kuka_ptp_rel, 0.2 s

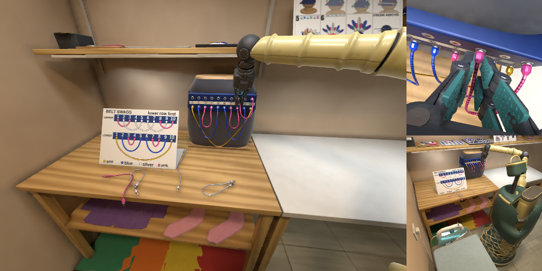R joints 146 44 55 98 -77 -79 60, 785 -294 1124, 45 -14 -88, -28 -96 0, 12. Torso joints 413. Head -9 28. Camera 139 -15 1290, 87 -14 -47, -16 -99 0

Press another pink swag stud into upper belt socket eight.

PTP_REL {A1 0.45, A2 0.37, A3 0.07, A4 0.52, A5 0.10, A6 0.11, A7 0.42}
GRIP(21.9)
